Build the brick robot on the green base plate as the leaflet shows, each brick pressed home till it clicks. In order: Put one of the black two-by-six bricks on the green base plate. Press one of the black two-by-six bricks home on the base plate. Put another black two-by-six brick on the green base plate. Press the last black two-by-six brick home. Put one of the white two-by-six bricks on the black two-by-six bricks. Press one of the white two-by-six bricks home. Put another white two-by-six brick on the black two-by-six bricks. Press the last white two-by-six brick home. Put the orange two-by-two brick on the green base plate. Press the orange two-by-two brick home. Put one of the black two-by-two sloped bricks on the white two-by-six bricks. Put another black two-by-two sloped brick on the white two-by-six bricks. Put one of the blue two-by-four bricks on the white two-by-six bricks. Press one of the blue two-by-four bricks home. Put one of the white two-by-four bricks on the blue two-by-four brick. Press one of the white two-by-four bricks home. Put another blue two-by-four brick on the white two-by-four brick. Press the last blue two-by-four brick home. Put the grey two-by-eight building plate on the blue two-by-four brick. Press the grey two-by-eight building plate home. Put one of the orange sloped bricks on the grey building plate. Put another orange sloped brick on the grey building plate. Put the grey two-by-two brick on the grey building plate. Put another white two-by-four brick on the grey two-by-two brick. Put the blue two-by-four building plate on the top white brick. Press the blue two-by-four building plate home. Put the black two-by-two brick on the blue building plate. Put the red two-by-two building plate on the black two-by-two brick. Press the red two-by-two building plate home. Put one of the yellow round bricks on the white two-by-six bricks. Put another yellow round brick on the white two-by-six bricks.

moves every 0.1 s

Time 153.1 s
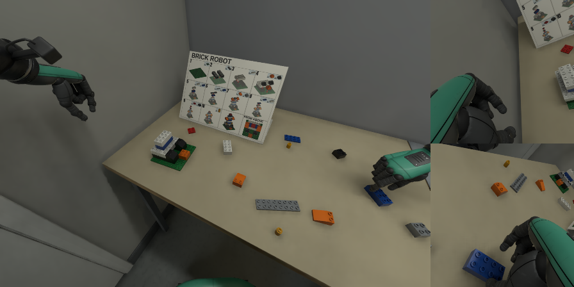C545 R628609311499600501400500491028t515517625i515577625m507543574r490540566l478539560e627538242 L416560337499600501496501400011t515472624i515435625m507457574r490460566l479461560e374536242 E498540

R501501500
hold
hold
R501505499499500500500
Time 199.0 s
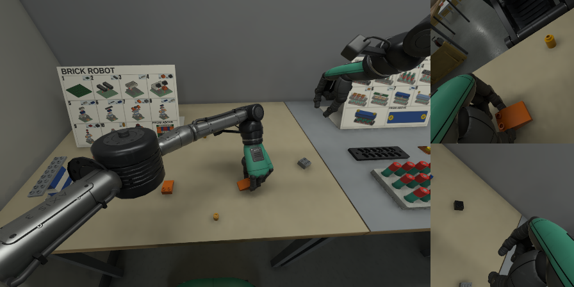C545 R574560343500600500487500599015t515526624i515568626m506544575r490540566l479539560e625531252 L527616320500600500477500597014t515474624i516434625m507456569r490460561l479460555e465554291 E498540

L498482501500496500500m500500497r500500497l500500498
L493476503500491500500
L487477505500485500500m500500497r500499497l500499498
L482478507500480500500e459493507
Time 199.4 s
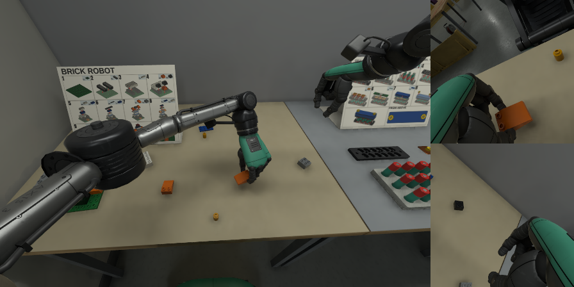C545 R574560343500600500487500599015t515526624i515568626m506544575r490540566l479539560e625531251 L523606322500600501460499592014t515474624i516434625m507456565r490460558l479460552e456552294 E498540

L478477510499476500500
L476477510499475500500i503522493m500499498r500499499l500499499
L476480510499475500500
L479486510500478500500
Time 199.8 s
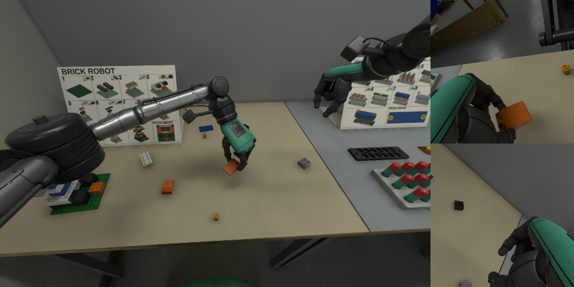C545 R574561343500600500487500599015t515526624i515568626m506544575r490540566l479539560e625531252 L513597327500600501429500571014t515474624i516433625m507455563r490459557l478459551e437549295 E498540

L483494508500482500500t503477492i503523492r499499499
L488499505499488500500
L495500502499494499500
Le497497500
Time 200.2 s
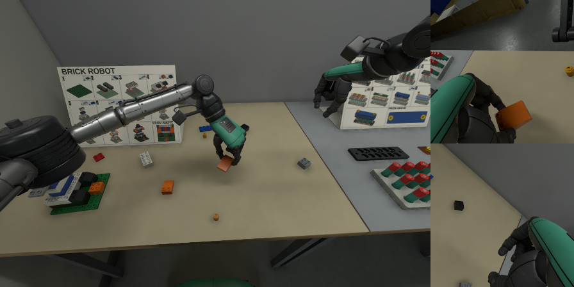C545 R574561343500600500487500599015t515526624i515568626m506544575r490540566l479539560e625531251 L509597329501600500419501559014t515474624i515433625m507455563r490458556l478458551e428550293 E498540

hold
hold
hold
B500500503
B501500511
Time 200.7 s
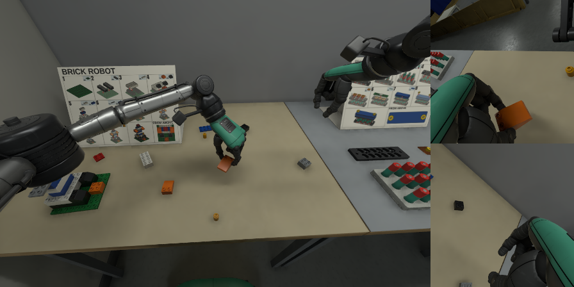C545 R574561343500600500487500599015t515526624i515568626m506544575r490540566l479539560e625531252 L509597329501600500419500559014t515474624i515433625m507455563r490458556l478458551e428549293 E498540

B502500523
B503500535
B504501545
B504501554
